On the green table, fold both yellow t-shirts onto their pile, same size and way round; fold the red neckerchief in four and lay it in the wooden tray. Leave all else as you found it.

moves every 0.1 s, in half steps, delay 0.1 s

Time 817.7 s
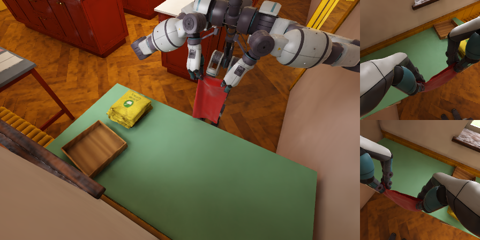C554 R531650432537591518458534416000t522550654i529568656m505561655e445655502 L561650415496591541551466579000t520456654i531439654m506439655e694601409

hold
hold
hold
hold
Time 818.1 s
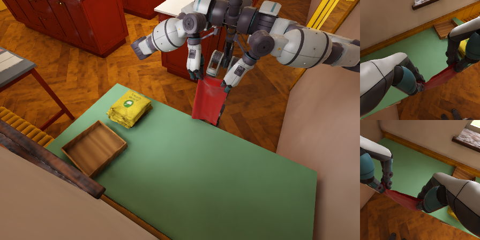C554 R531650432537591518458534416000t522550654i529568656m505561655e445655502 L561650415496591541551466579000t520456654i531439654m506439655e694601409

hold
hold
hold
hold
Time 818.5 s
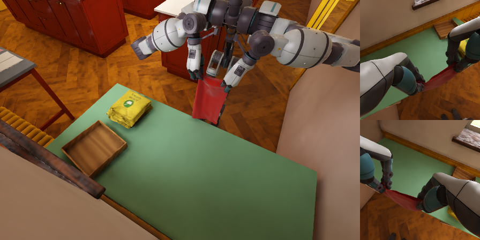C554 R531650432537591518458534416000t522550654i529568656m505561655e445655502 L561650415496591541551466579000t520456654i531439654m506439655e694601409

hold
hold
hold
hold
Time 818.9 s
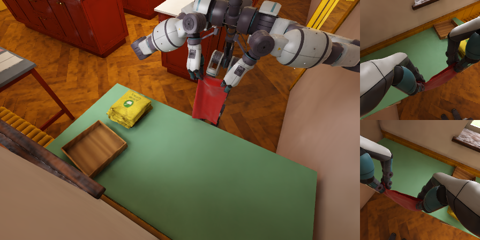C554 R531650432537591518458534416000t522550654i529568656m505561655e445655502 L561650415496591541551466579000t520456654i531439654m506439655e694601409

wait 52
R503502506e494494505 L505502506502502500500
R507504513502498498500e489486511 L507504513502502498500
R510510519504498498500e485484515 L512508519504500498500
R512514519504498496500e485486517 L512512519504500498500
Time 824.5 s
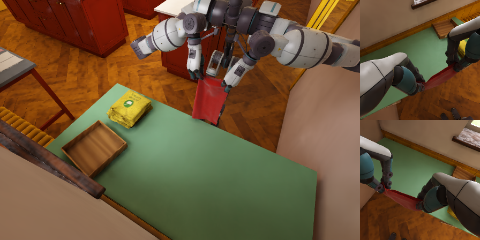C554 R532651433537591519459535416000t522550654i529568656m505561655e444653503 L562651416497591542552465578000t520456654i531439654m506439655e694601410

R507520513e485492517 L509522515504500498500
R505526508502500498500e486492519 L505526508
R500532502e484484523 L502532502
R500536502e482478526 L500534500
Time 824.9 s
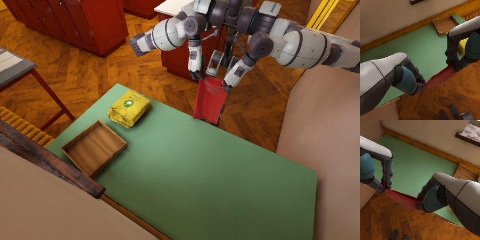C554 R534655436539590521460537416000t522550654i529568656m505561655e441651507 L564655419498590544551463578000t520456654i531439654m506439655e695603410

R500534502e480480526 L500536502
R500530502e486486519 L500530502
R498518498498500500500 L500518498498500500500
R497510494496500500500 L499510494496500502500
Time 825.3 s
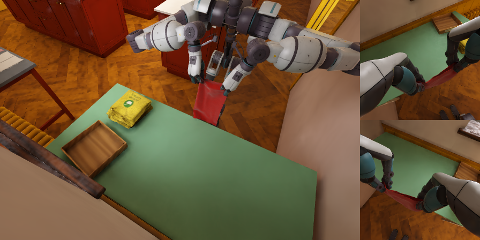C554 R534662436539590521460537416000t522550654i529568656m505561655e438648511 L564662419498590544551463578000t520456654i531439654m506439655e695606410

R493504489496500502500 L495504488496500502500
R490502483496500502500 L490504483496500502500
R486502475496500502500 L486502475496500502500
R483502471494500503500 L483502471494500503500
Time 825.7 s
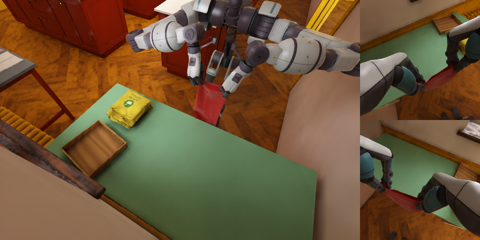C554 R532663434537591518459534415000t522550654i529568656m505561655e438648511 L562663417497591542552466579000t520456654i531439654m506439655e694606409

R481502468494500503500 L481500468494500503500
R481502468494500503500 L481500468494500503500
R481502468496500502500 L481502466496500502500
R481502468494500503500 L483502465496500504500
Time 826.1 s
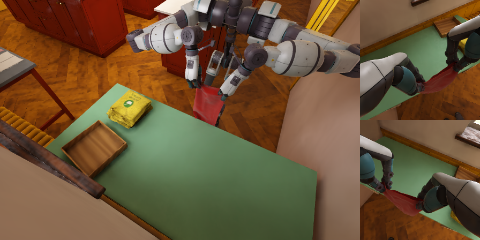C554 R529663427536592516459531414000t522550654i529568656m505561655e438648511 L559663410495592538552469580000t520456654i531439654m506439655e692607407

R481502468494502503500 L483502467494500505500e490500495
R483502471494502505500e498496500 L483504471494500505500e492496497
R484504473492500505500e500494502 L486504475492500503500
R486502475490500505500 L486504475492500505500
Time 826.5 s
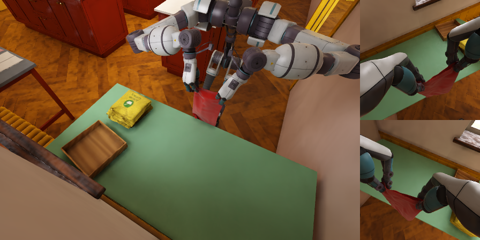C554 R525664421534593512458527413000t522550654i529568656m505561655e438648510 L555664404493593536553473580000t520456654i531439654m506439655e690606406

R486512477492500503500 L486510475492500505500
R486512477492500505500 L486512475492500505500
R486514475492500505500 L488512475490500505500
R488514475492500505500 L488514477490500505500
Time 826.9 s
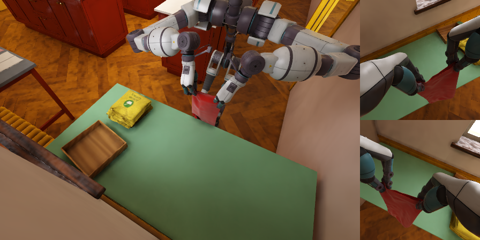C554 R522665416531595507457521412000t522550654i529568656m505561655e438649511 L552666399491595531554479582000t520456654i531439654m506439655e688608405

R486516477492500505500 L488514477492500505500
R486514479490500505500 L488514477492500505500
R488516479490500503500 L488516477492498505500
R488516479490500505500e504524504 L488516479492498505500
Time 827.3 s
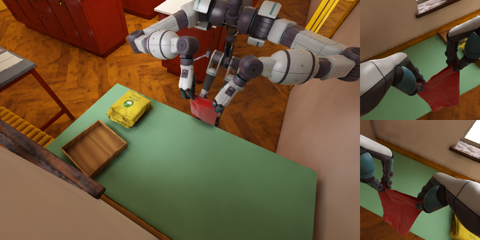C554 R519669411528596502457515411000t522550654i529568656m505561655e438651511 L549669394488596526554485583000t520456654i531439654m506440655e687610405

R488518479492500505500e506526501 L488518479492500505500
R488518481492500505500 L488520481492502505500
R488518479494502503500 L490520481492500505500
R488520481494502503500 L490518481494500505500
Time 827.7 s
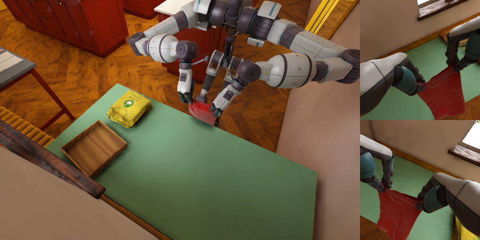C554 R517672406525597497457509410000t522550654i529568656m505561655e439655512 L547672389485597521555491583000t520456654i531439654m506440655e686612404

R490522481494500503500 L490520481494500503500e494504497
R488522483494500503500 L490522481494500503500e494502497
R488524483494500503500 L488524481494500503500
R488526483494500503500 L490526483494500505500
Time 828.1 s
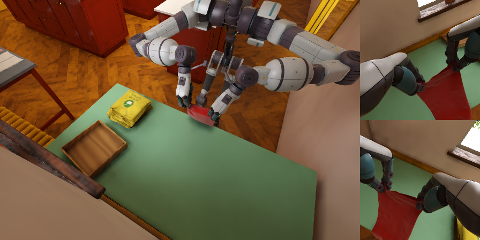C554 R515676402524597494456505410000t522550654i529568656m505561655e440657513 L545676385483597517555495583000t520456654i531439654m506440654e685613403

R490524483494500505500 L491526485494500505500
R493524485494500503500 L493524485494498505500
R495524486494500503500 L495526486494498503500
R493528489494500503500 L495526488494500503500
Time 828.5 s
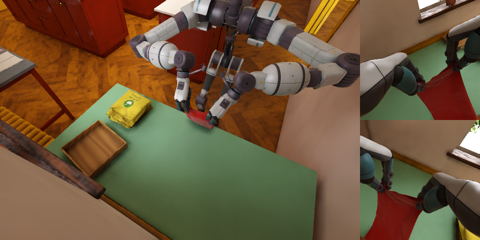C554 R513682399522597491456501410000t522550654i529568656m505561655e440660514 L543681382481597514554499584000t520456654i531439654m506440654e684616403

R493526489492500505500 L493526489494500503500
R493528491 L493528489494500505500
R493528491494500503500e499510510 L495530488494500505500
R493528491494500503500 L495528490494500505500
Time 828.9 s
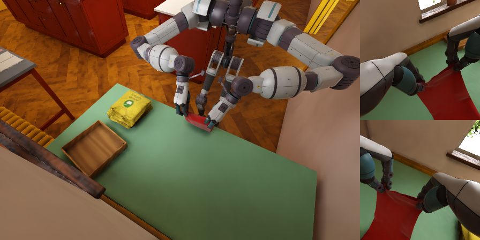C554 R511687397520597487456497410000t522550654i529568656m505561655e441663515 L541687380479597510555503584000t520456654i531439654m506440654e683619402

R495530492492500503500 L495530492494500503500
R495530492494500503500 L495528494494500503500e496510498
R495526494494500503500 L497524494494500503500
R498518496 L498516496
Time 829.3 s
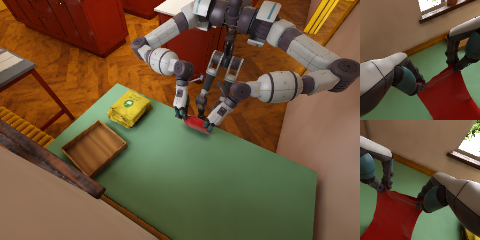C554 R510693395518597483457492410000t521550654i529568656m505561655e441666517 L540693378477597506555507583000t520456654i531439654m506440654e682622402

R500510500 L500512498
hold
hold
hold
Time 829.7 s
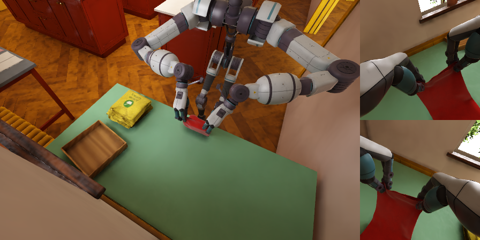C554 R510694394517597482457491410000t521550654i529568656m505561655e441667517 L540694377476597505554509583000t520456654i531439654m506440654e682623402

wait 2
R498502496 L498500496
R495502492 L495502492
R491502487 L493502487
R490502483 L492502483
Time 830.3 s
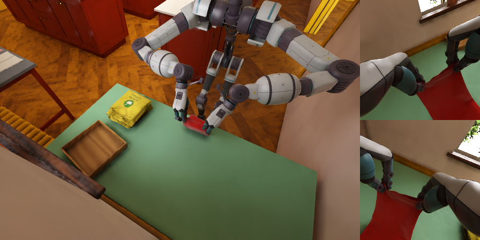C554 R509695393517597482457491410000t521550654i529568656m505561655e441667517 L539695376476597505554509583000t520456654i531439654m506440654e681623401

R488502481500502502500 L490502481
R488502483 L490504483498500502500
R490502483 L490502481
R490502483 L490502481
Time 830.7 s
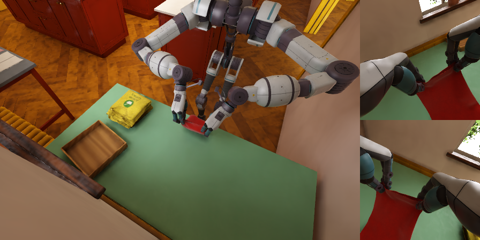C554 R507695390516597482456491411000t522550654i529568656m505561655e442667515 L537695372476597505554510583000t520456654i531439654m506440654e680624401

R488502481 L488502481
R488502483498500500500e499494494 L490504483
R491502485 L493502487e488494495
R493502489 L495500488
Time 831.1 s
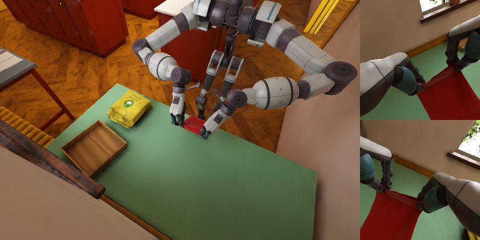C554 R505696386516597482456490411000t522550654i529568656m505561655e442666514 L535696369476597505554509583000t520456654i531439654m506440654e677624400

R495500494
L500500498
hold
hold
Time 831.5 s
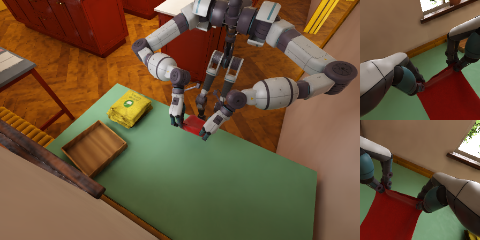C554 R505696385516597481456490411000t522550654i529568656m505561655e443666513 L535696368475597505554510583000t520456654i531439654m506440654e677623399

hold
hold
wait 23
R498500498 L498502496
R495502494 L495502492
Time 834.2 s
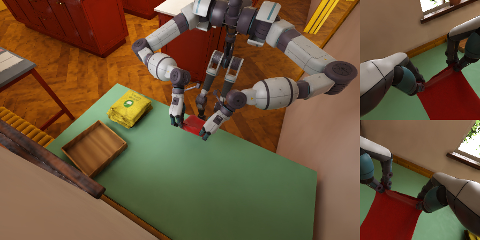C554 R505696385516597481456490411000t522550654i529568656m505561655e443666514 L535696368475597505554510583000t520456654i531439654m506440654e677623399

R493504489502500498500 L493504489502500498500
R491506485 L493506487
R491506485502500498500 L493506485502500498500
R493506485502500500500 L492506483502500500500
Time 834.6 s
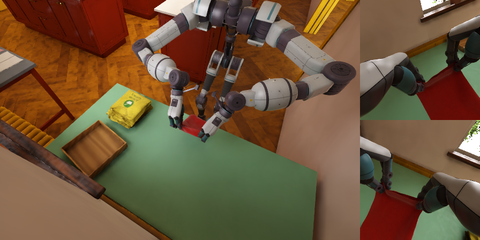C554 R503697383517597482456492411000t522550654i529568656m505561655e443666512 L533697366477597506554508584000t520456654i531439654m506440654e674623398

R493504485502500500500 L490504483504500500500
R491506485502500500500 L493506485
R491506485502500498500 L493506485502500498500
R489506485502500498500 L491506485
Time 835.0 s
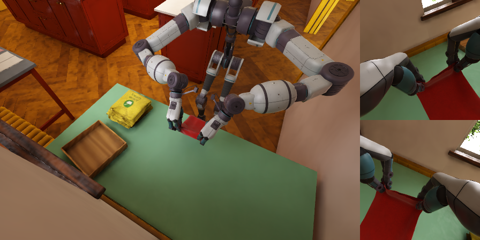C554 R502698380518597484456494411000t522550654i529568656m505561655e444666510 L532698363477597508554506584000t520456654i531439654m506440654e672623398

R491504485502500498500 L490506483502498498500
R491506487 L491506485
R493504489502500500500 L495506486502500500500
R495504490502500500500 L495504490
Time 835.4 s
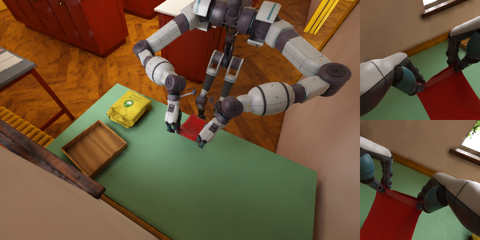C554 R500699377519597486456495410000t522550654i529568656m505561655e445666509 L530699360478597509554504584000t520456654i531439654m506440654e669624397

hold
hold
hold
hold
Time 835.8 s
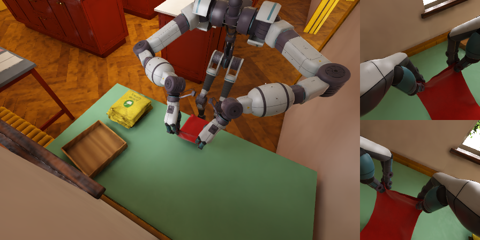C554 R500700376519597486456496410000t522550654i529568656m505561655e445666508 L530700359478597509554504584000t520456654i531439654m506440654e668624397

hold
hold
hold
hold
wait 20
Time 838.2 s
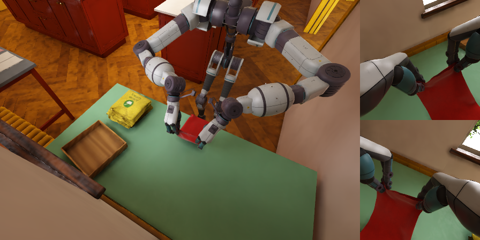C554 R500700376519597486456496410000t522550654i529568656m505561655e445666508 L530700359478597509554505584000t520456654i531439654m506440654e668624397

hold
hold
hold
hold
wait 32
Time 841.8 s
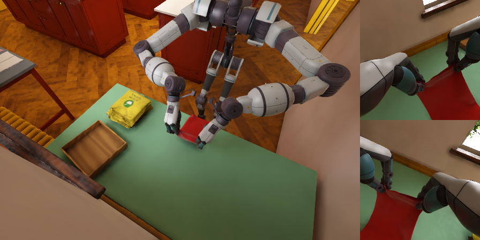C554 R500700376519597486456496410000t522550654i529568656m505561655e445666508 L530700359478597509554505584000t520456654i531439654m506440654e668624397

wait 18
R501496506e496492504 L502498504e502492500
R505494512498500500500e493492509 L507494511498500500500
R508490519496500502500 L510490519496500500500
R512490525496500502500 L512490525496500502500
R512486527494500503500 L514488527494500503500
